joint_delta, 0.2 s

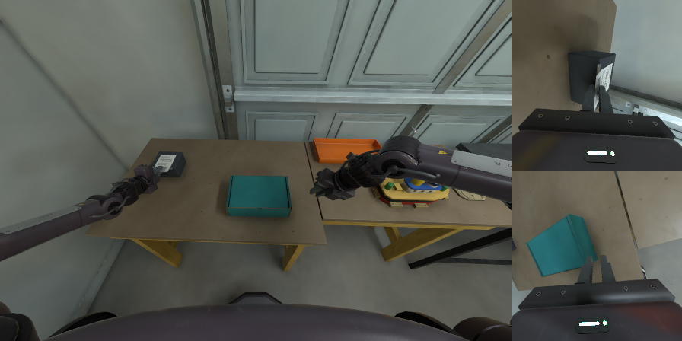R joints 111 68 -123 120 -49 -2 -22, 473 -214 155, 29 30 -91, -27 -88 -38, 14. L joints 54 69 -94 80 15 -8 -3, 647 438 80, 90 -6 -42, 42 -2 91, 7. Torso joints 817. Base. Head 0 49. Camera 134 1 665, 66 0 -75, 0 -100 0

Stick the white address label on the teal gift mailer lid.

R500499500499500500500500 L501499500501499497497499 B500500500 E500499
